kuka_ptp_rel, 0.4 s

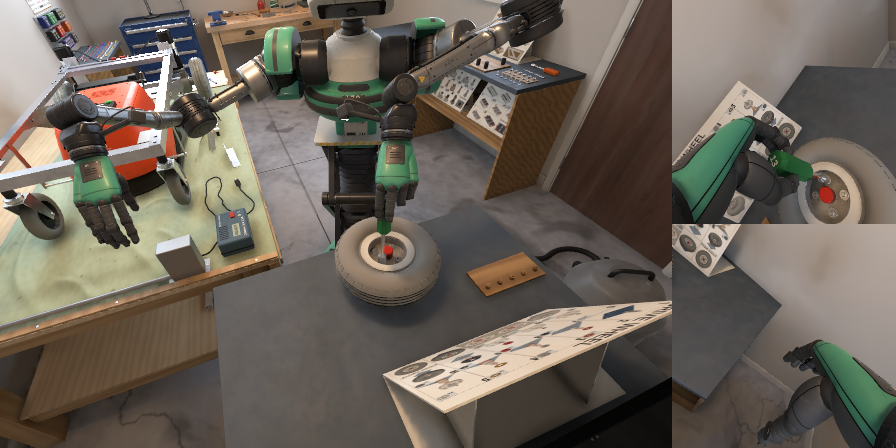R joints 64 52 -23 66 72 -87 -29, 584 -436 281, 0 0 -100, 89 46 0, 95, tips 15 -8 124, 21 102 126, 4 102 125, -12 103 122, -27 100 104. L joints 129 35 -121 107 78 -58 74, 526 79 264, 1 -1 -100, -100 5 -1, 24, tips 16 -26 124, 24 -65 125, 7 -65 125, -10 -43 56, -22 -42 51. Torso joints 319. Base. Camera 1016 50 690, -72 -11 -69, -8 99 -7

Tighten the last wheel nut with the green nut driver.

R: GRIP(95.4)
L: PTP_REL {A1 -0.47, A2 0.73, A3 0.10, A4 0.07, A5 -0.08, A6 1.39, A7 -2.59}
L: GRIP(9.6)
L: SET_thumb({thumb_x -1.2, thumb_y 12.3, thumb_z 3.0})
L: SET_index({index_x 0.5, index_y -6.4, index_z 1.9})
L: SET_middle({middle_x 0.4, middle_y -5.4, middle_z 2.2})
